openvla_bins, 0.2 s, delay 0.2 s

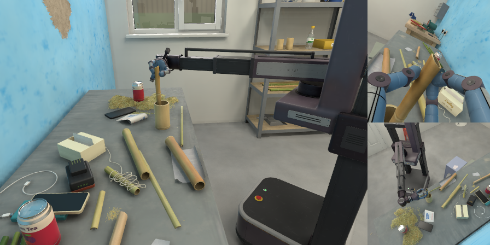R -122 -212 1032, -4 44 -89, -100 0 4, 12, tips 0 -21 147, 6 9 141, -5 9 141. Camera 1295, 0 -91 -42

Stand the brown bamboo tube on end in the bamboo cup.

128 142 135 128 128 128 0 128 128 128 128 128 128 128 128 128
